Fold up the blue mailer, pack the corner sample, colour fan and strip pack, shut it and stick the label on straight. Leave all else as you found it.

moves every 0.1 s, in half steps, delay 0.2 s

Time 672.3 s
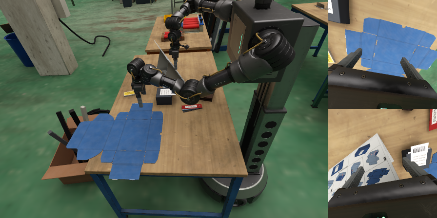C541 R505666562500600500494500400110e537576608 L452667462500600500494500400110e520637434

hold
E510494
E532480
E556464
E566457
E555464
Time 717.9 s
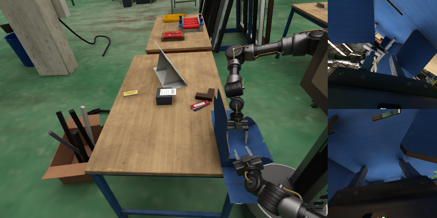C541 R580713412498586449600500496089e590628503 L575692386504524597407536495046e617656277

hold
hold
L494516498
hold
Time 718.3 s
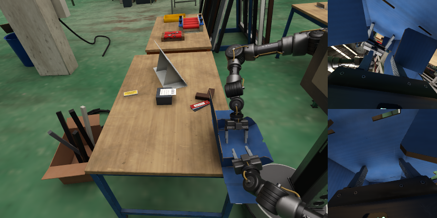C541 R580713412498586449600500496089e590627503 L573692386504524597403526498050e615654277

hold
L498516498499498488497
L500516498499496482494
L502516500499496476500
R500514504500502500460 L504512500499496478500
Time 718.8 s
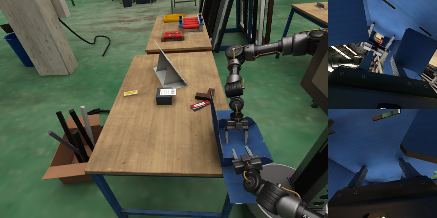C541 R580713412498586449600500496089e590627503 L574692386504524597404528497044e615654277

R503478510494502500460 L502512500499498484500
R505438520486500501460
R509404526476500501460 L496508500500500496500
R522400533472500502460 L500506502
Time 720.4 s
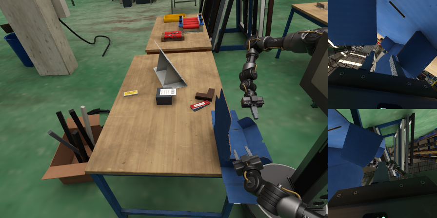C541 R610689431496528404600500495000e635633547 L575693386504524597408539494044e616655277

R450500499e471498488
R444492499
R442492501
R440496501
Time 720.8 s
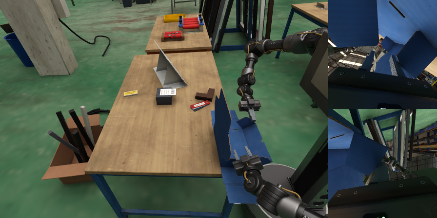C541 R607692431496521402600500496000e635638545 L575693386504524597408539494044e616655277

R440504501
R440510499 L500508500500500500500
R442520499 L502512498499504510500
R448524501 L504514498497508524500
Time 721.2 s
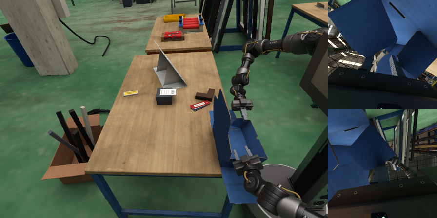C541 R594691432496521402600500496000e630637542 L575693386504524597408538494044e616655277

R466520500 L504516498496510532500
R486514501 L504516500496510534500
L504516500496510534500
L504516500496510530500
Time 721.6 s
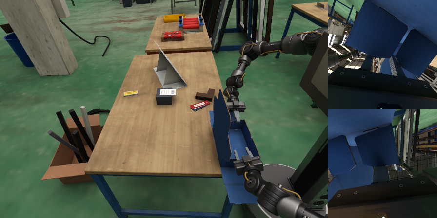C541 R586694432496520402600501496000e625639539 L575695386504526596402522498044e616655276

L502514498497506520500
hold
hold
hold
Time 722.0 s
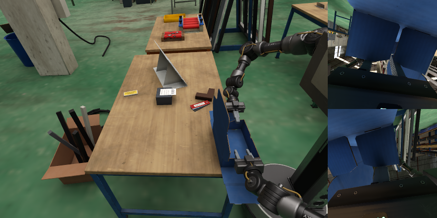C541 R585694432495521402600501495000e625639538 L576696386504529596400504503044e616654276

R486496495510498497540
R469488486520498497540 L500510500
R459490478532498498540e447456483
R462502474538498498540e440454475
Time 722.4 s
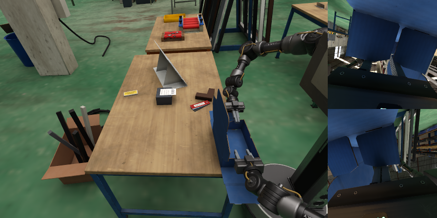C541 R585694432496522403600500496002e624639538 L576696386504529596400504503044e616654276

R466510474540498500540e438456467
R468512474540498500534
R477516483540500498500
R484522493540500498500
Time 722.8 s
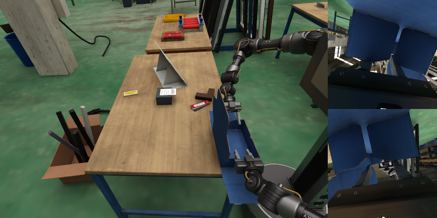C541 R576694426497547412600500497066e613630534 L576696386504529596400504503044e615654276

R492526500542500498500
R496528504542500500500
R500528504540500500500
R500528506540500500500
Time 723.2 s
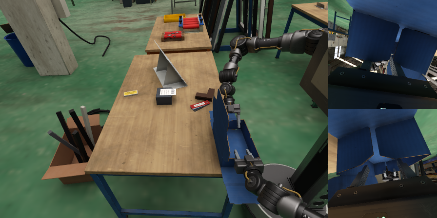C541 R574697425498567426600500497079e603624526 L576696386504529596400504503044e615654276

R500530508540500498500
R499532510542500498500e450468431
R499536510540500498500
R498534508538500500500
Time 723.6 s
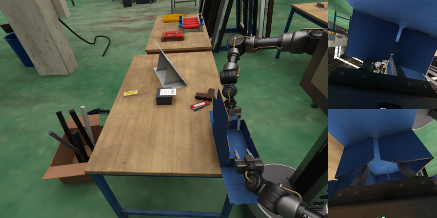C541 R574704427499586449600500497079e594618517 L576696386504529596400504503044e615654276

R500534506526500501500
R498534504
R500536502
R500534500 L500504500
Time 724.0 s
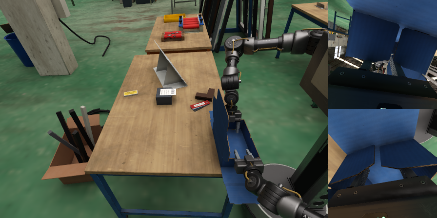C541 R574710428499595468600500497079e587615503 L576696386504529596400504503044e615654276

R500524498 L500474498
L502446492500500500460
R500518500 L501448454500500500460
L505476418500500500460
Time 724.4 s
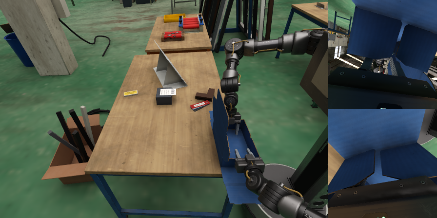C541 R574714428499595470600500497079e587618502 L577693386504529596400504503044e615653276

L510496399500496500464
L517504407498488500500
L524514431494478500500e567466444
L529520450490468501500
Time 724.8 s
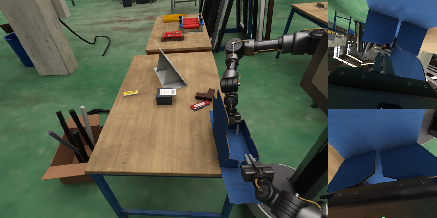C541 R574714428499595470600500497079e587618502 L578688371502530595400504501000e621646266

L532524464490462499500
L534526464490460499500
L534524462490462499500
L532524460490462501500
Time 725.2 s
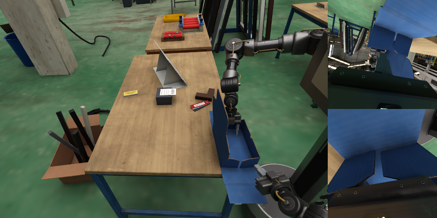C541 R574714428499595470600500497079e587618502 L585692360481536591402503479000e635640256

L532524460490462501500
L534526462490460499500
L533532474490460497500
L529540486492460494500
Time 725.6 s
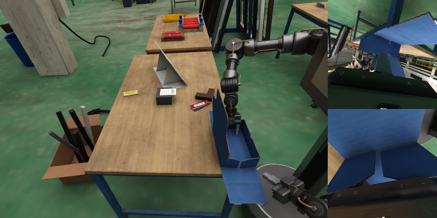C541 R574714428499595470600500497079e587618502 L592696352458542581411501454000e648636250

L528544494494462494500
L526546495494462494500
L528546494494460492500
L526548495494462492500
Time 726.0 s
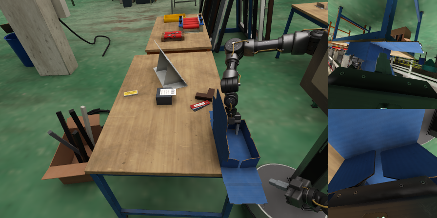C541 R574714428499595470600500497079e587618502 L598704349440548565427501432000e657640251

L506556506496468496500
L481564519498476500500
L458560530500484504500e499576560
L444550533502488504500
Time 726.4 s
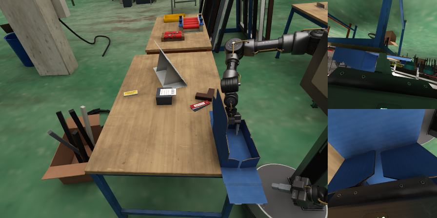C541 R574714428499595470600500497079e587618502 L602714349429552548445500417000e666654258

L434530534
L432514532
L451504521
hold
